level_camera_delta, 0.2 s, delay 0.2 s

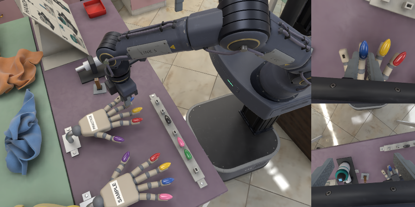R 27 389 644, 0 100 0, 33 0 -95, 110. L -127 638 454, 0 100 0, 58 0 -82, 15. Base. Camera 716, -4 82 56, 100 4 0

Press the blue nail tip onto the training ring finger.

R500500500500500500500 L499508501500500500485 B500500500
